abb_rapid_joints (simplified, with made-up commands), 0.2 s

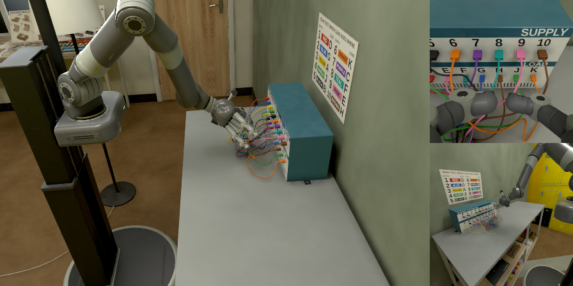R joints 33 44 40 133 35 -61 75, 668 15 197, 85 -4 -53, -7 -100 -4, 8, tips 0 -17 158, 30 123 159, 0 15 160, -30 124 157. Torso joints 890. Base. Camera 477 -1133 893, 3 83 -55, 100 -7 -5
MoveAbsJ [33.2,43.8,40.0,133.0,34.7,-60.5,74.6], v10, fine, tool0;
g_MoveTo 8.4;
Set_thumb [0.0,-16.8,157.6];
Set_index [30.3,122.8,158.8];
Set_middle [0.0,14.9,159.9];
Set_ring [-30.3,124.4,156.9];
Set_torso [889.6];
Set_base [0.0,0.0,0.0];

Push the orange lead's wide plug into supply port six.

MoveAbsJ [33.2,44.0,39.9,132.7,34.7,-60.1,74.3], v10, fine, tool0;
g_MoveTo 8.6;
Set_thumb [0.0,-16.6,157.6];
Set_index [30.3,125.3,156.3];
Set_middle [0.0,15.4,159.8];
Set_ring [-30.3,124.5,156.8];
